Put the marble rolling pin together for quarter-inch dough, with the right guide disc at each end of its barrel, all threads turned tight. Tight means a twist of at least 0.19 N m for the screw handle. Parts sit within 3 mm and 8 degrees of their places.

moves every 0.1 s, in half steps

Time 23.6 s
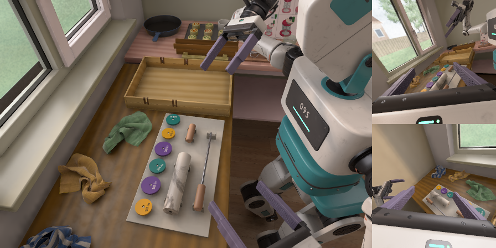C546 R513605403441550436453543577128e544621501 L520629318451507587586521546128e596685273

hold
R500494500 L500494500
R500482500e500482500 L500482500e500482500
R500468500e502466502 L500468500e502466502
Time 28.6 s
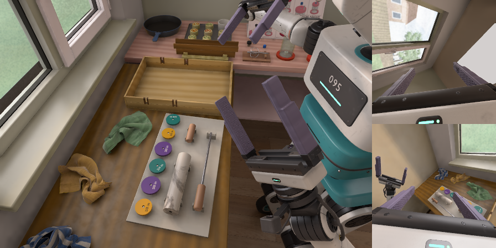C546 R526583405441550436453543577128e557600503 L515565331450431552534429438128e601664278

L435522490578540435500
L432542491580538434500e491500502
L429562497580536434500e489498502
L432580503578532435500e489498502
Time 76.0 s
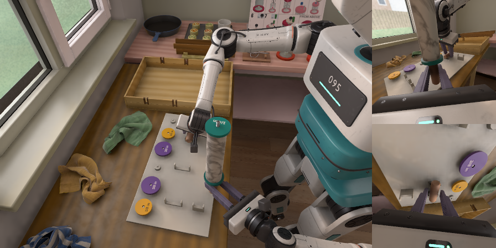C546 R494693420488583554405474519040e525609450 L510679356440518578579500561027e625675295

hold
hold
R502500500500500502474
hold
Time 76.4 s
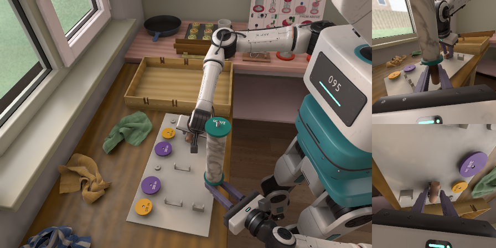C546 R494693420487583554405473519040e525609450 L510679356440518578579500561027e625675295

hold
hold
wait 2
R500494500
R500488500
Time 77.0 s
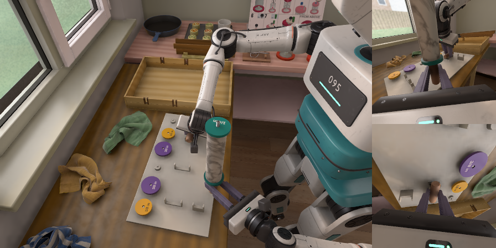C546 R494693420487583554405473519026e525609450 L510679356440518578579500561027e625675295

R500480498498500500500e499482504
R503472496
R504460491494500501500
R503448484487502504500
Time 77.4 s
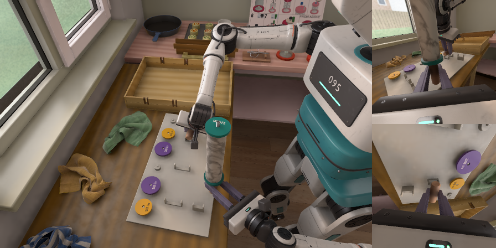C546 R494687418487585551405474519026e525605451 L510679356440518578579500561027e625675295

R505436476483502505500
R506426469477502506500
R508418461470502508500
R509412453466504510500
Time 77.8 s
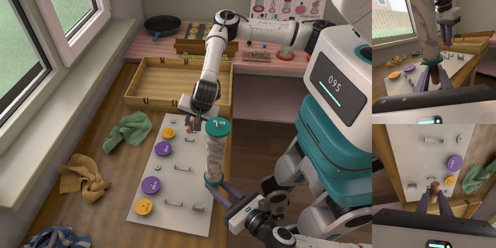C546 R495671411483592535407473526026e527597459 L510679356440518578579500561027e625675295

R510408449464504509500
R508406449464504509500
R508406449461504511500
R510406447461504511500
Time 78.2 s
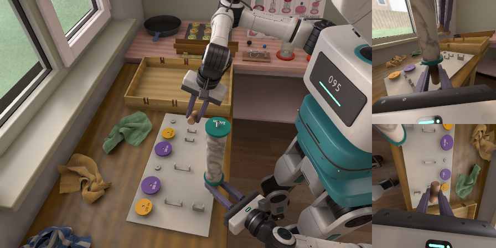C546 R497650400476597508410475536026e530590468 L510679356440518578579500561027e625675295

R510404447461502511500
R508402447461502511500
R508402447461504511500e516474521
R510402447461504511500
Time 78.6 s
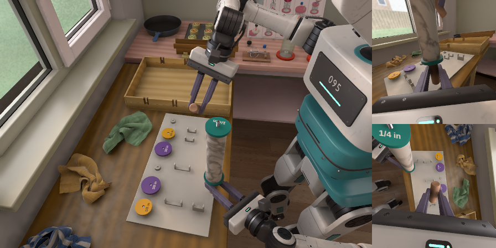C546 R499628388468593480413479545026e534585473 L510679356440518578579500561027e625675295

R508400449461502511500
R508400449461502511500
R512406447461502511500
R515414444463502511500
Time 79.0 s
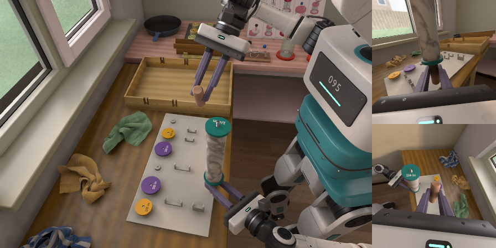C546 R501607376460580455416487552026e536582475 L510679356440518578579500561027e625675295

R520426441463504511500
R525440435464504509500
R528456438468502508500
R529468444474502509500
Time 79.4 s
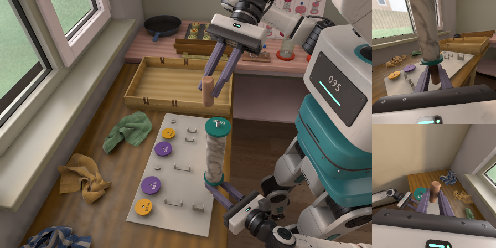C546 R506593362453562437418495557026e535581474 L510679356440518578579500561027e625675295

R527480452478500508500
R524492460483500505500e494500489
R518498471487500502500
R512498482491500502500
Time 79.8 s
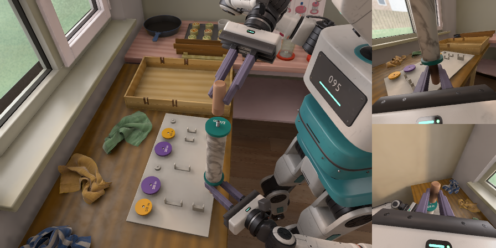C546 R511590353450551430418500558026e534581471 L510679356440518578579500561027e625675295

R506498491
R502500498
hold
R502500502
hold
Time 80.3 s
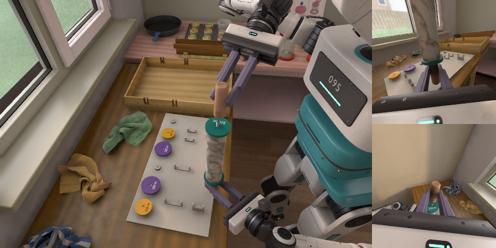C546 R512590352450550429418500558026e533581470 L510679356440518578579500561027e625675295

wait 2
R502506500
R500512502
R500518502
R500520502
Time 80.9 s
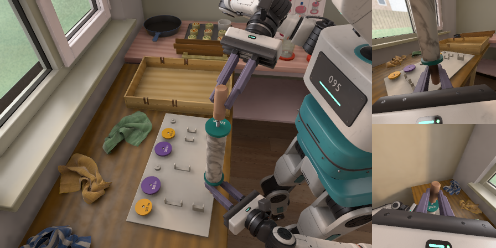C546 R511593352450550429418500558026e533583471 L510679356440518578579500561027e625675295

R500520500
R500516500
R502510500
R502508500
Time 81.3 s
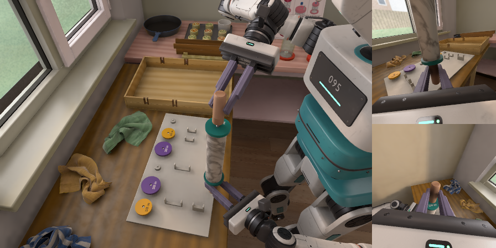C546 R511597352450550429418500558026e533585471 L510679356440518578579500561027e625675295

R502508500
R502508500
hold
R502502500
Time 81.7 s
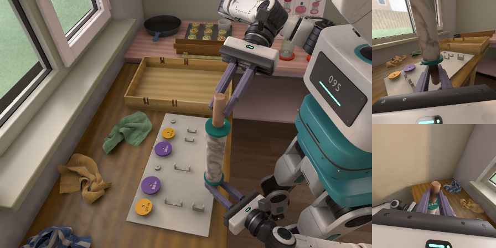C546 R511598352450550429418500558026e533586471 L510679356440518578579500561027e625675295

hold
hold
hold
R502502500
R502504500
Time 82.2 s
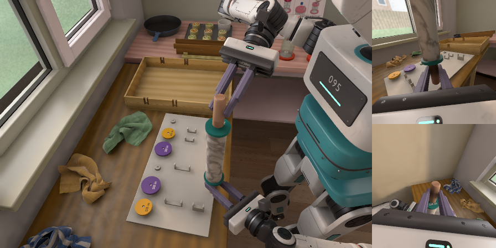C546 R511599352450550429418500558026e533586471 L510679356440518578579500561027e625675295

R502504500
R500504500500500500518
hold
hold
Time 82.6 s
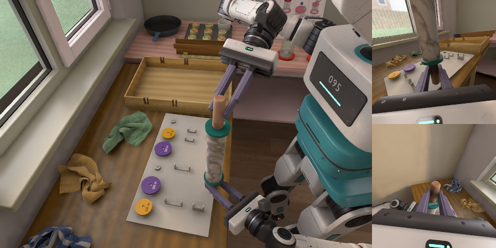C546 R511600352450550429418501558032e533587472 L510679356440518578579500561027e625675295

hold
hold
hold
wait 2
R502500500504500499500
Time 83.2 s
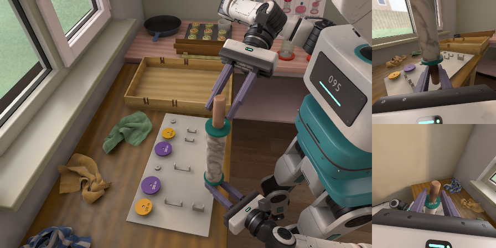C546 R511600352450550429418501558044e533587471 L510679356440518578579500561027e625675295

R502504500509500494500
R500506500517500487500
R500508500526500483500
R502512498530500479500
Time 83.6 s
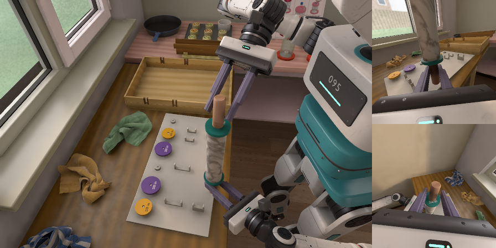C546 R511602352457566438418500558044e532582466 L510679356440518578579500561027e625675295

R502514498535500476500
R502512500537500475500
R502510502535500474500
R502510502535500474500
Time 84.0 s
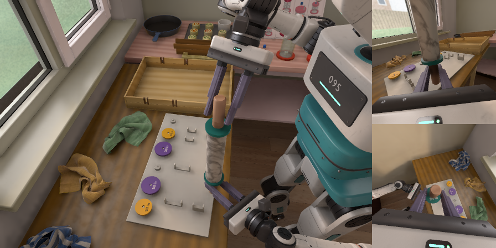C546 R511605352472587460418501558044e530574452 L510679356440518578579500561027e625675295

R504510503537500475500
R504508503537500475500
R504508503535500474500
R504506503531500477500e519476420
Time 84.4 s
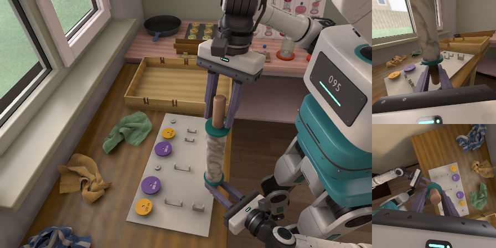C546 R512607353492599486418501557044e532569433 L510679356440518578579500561027e625675295

R502504502526500483500e525472432
R502500502518500489500
R500500502511500494500e513488464
R500500502507502497500
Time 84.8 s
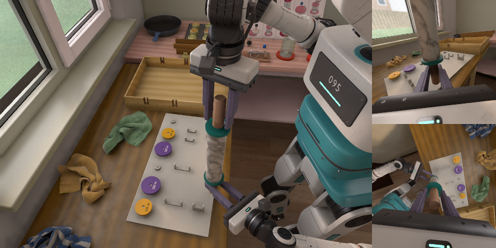C546 R512607353500600500418501557044e536565421 L510679356440518578579500561027e625675295

hold
R502500500500500500500
hold
R500500500500492500493
R502498500500458500500e506490503
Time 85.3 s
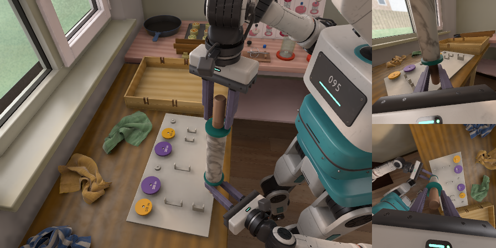C546 R512607353501600500417501556044e537564420 L510679356440518578579500561027e625675295

R502498500498422502500
R502498500498406502500e503492505
R500500500500402500500
R500498500500402500500
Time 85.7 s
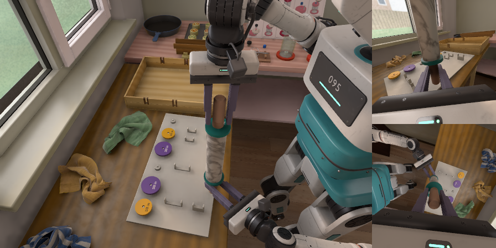C546 R512607353500600500400500492037e537563420 L510679356440518578579500561027e625675295

R502500500500402500500e500498500
R502500500500402500500e506492501
R502498500498402502500
R502500500498402502500
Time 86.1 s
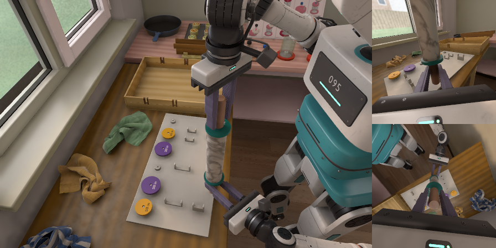C546 R512607353500600499433500426037e537563420 L510679356440518578579500561027e625675295

R502500500500402500500e502496498
R500498500500402500500
R502498500500402502500
R502500500500402502500e502496498
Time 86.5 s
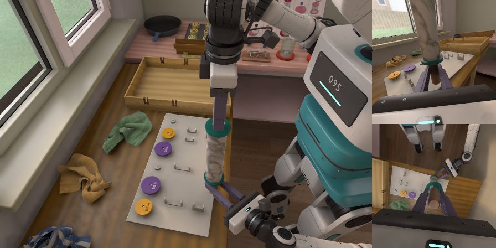C546 R512607353500600499502499400037e537564420 L510679356440518578579500561027e625675295

R500500500500404500500
R502498500500404500500
R502500500500408500488
R502500500500442502500
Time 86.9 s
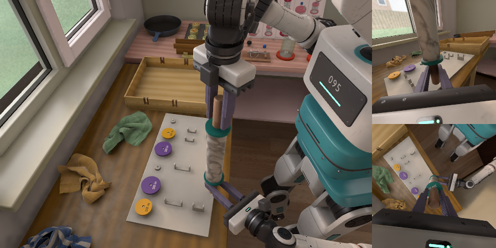C546 R512607353501600499568499427037e537565420 L510679356440518578579500561027e625675295

R502500500500486500500e502494500
R502498500500542500500
R502498500500586500500
R502500500500604500500
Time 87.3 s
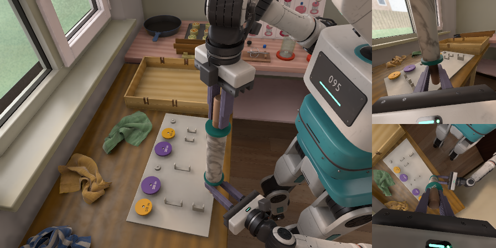C546 R512607353501600499548499412027e537563420 L510679356440518578579500561027e625675295

R500500500500608500500
R502498500502610500500
R502498500500610500500
R502500500500608500500e512482502
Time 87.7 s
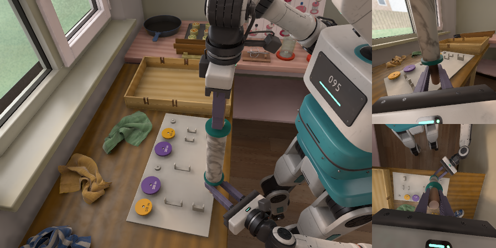C546 R512607353501600500467500406027e539561421 L510679356440518578579500561027e625675295

R502500500500608500500
R502498500500608500500
R500500500502608500500
R500500500500608500500
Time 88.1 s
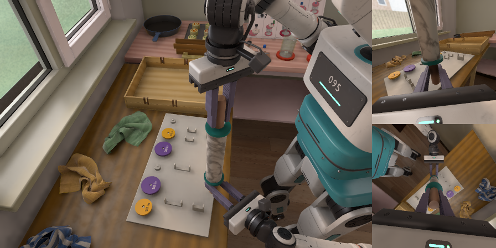C546 R512607353501600500408501461027e541557420 L510679356440518578579500561027e625675295

R502500500500608500500
R502500500500608500500e515480497
R502500500502608500500
R502500500502608500500
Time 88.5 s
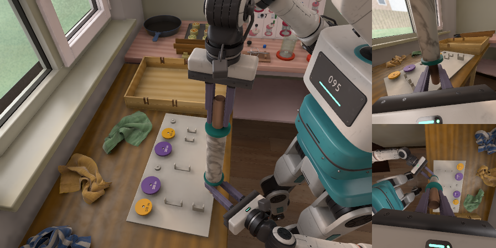C546 R512607353501600500409501542027e544554420 L510679356440518578579500561027e625675295

R500500500500608500500
R500500500500608500500
R502500500502608500500e520480494
R502500500502608500500
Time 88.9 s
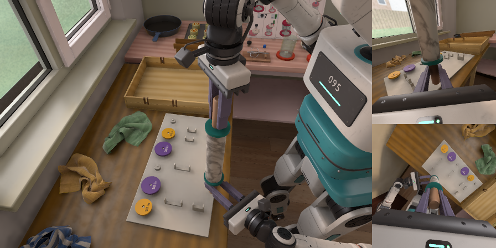C546 R512607353501600499470501595027e547551419 L510679356440518578579500561027e625675295

R502500500502608500500
R502500500502608500500
R502500500502608500500
R502500500500608500500
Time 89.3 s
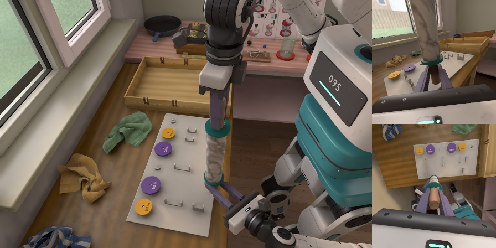C546 R512608353501600500550500587027e551548417 L510679356440518578579500561027e625675295

R502500500500608500500
R502500500502608500500e505498495
R502500500502602500500
R500502502500564500500
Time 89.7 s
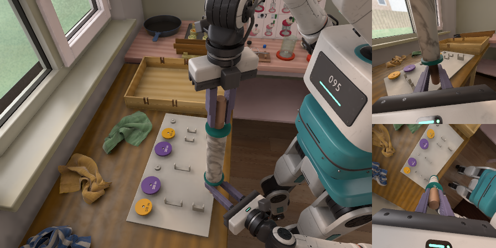C546 R512608353501600500597499523027e553546416 L510679356440518578579500561027e625675295

hold
hold
hold
R502500500500498500510
R502500500500490500500
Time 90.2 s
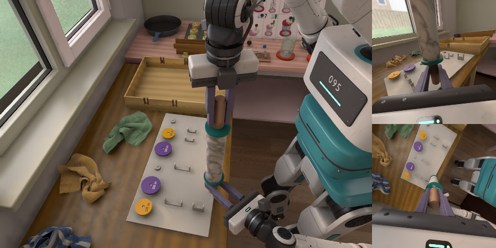C546 R512608353501600499599499514027e553546416 L510679356440518578579500561027e625675295

R502500500500452502500
R502500500500412502500
R500500500500394500500
R500498500500392500500
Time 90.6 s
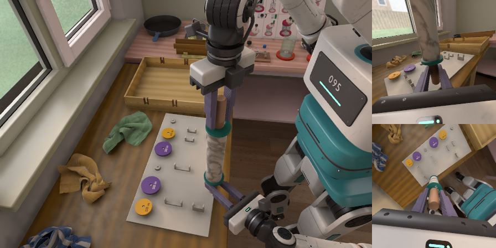C546 R512608353501600500576500565037e550548418 L510679356440518578579500561027e625675295

R500498500500392502500
R502500500500392502500
R502500500500392500500
R502500500500394500500
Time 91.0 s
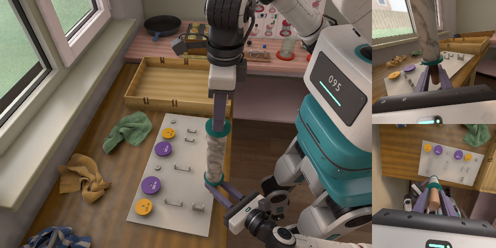C546 R512608353501600500503500600037e546552419 L510679356440518578579500561027e625675295

R502498500498394500500
R502498500498392500500
R500500500500392502500
R502500500500392502500e491510502
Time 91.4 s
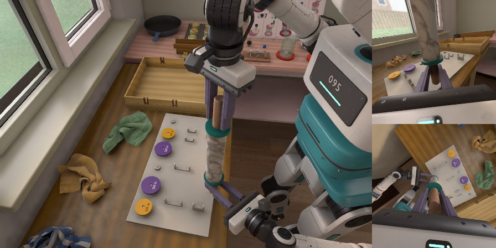C546 R512608353500600500429500570037e542556420 L510679356440518578579500561027e625675295

R502500500500392500500
R502498500500392500500
R502500500500392500500
R502500500498394500500
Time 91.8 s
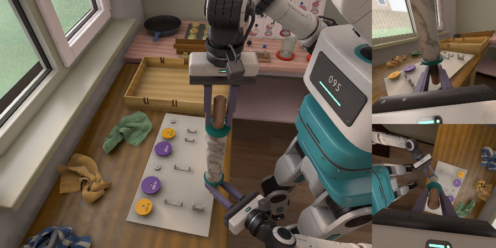C546 R512608353500600500400500494037e540559420 L510679356440518578579500561027e625675295

R502500500500394500500
R502498500500392502500
R502500500500392500500e496508501
R502500502500392500500
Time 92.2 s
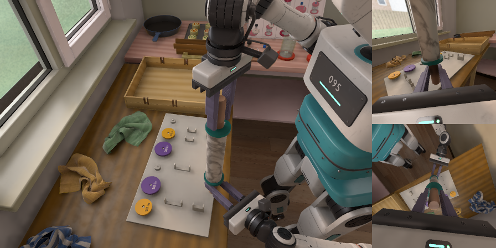C546 R512608353501600500437500423037e538562421 L510679356440518578579500561027e625675295

R500500500500392500500
R500498500498392500500
R502498500500392502500e500502500
R502500500500392502500e504494501
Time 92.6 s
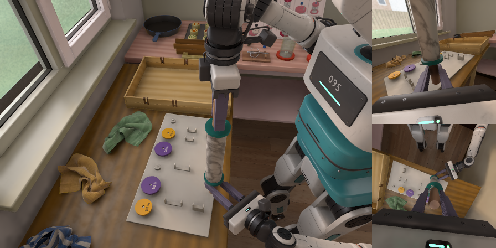C546 R512608353500600500514499401037e537564420 L510679356440518578579500561027e625675295

R502500500500394500500
R502498500500400500488
R502500500500436500500
R502500500500484500500
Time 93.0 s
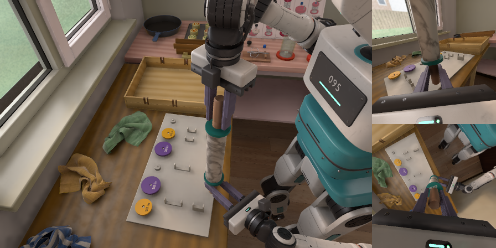C546 R512608353501600500574499432027e536565420 L510679356440518578579500561027e625675295

R502500500500542500500
R502500500500588500500
R502498500500606500500
R502498500502608500500e512482500
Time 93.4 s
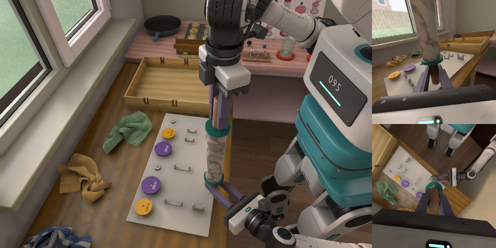C546 R512608353501600499529499404027e537564421 L510679356440518578579500561027e625675295

R500500500502608500500
R500500500500608500500
R502500500500608500500
R502500500502608500500
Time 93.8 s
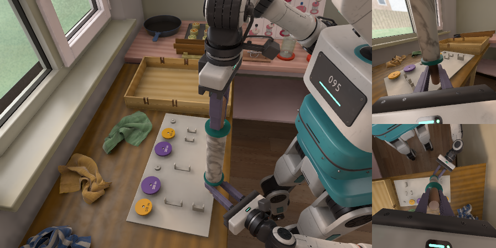C546 R512608353501600499448500414027e539560421 L510679356440518578579500561027e625675295

R502500500502608500500
R502500500500608500500e514480501
R502500500500608500500
R502498500502608500500
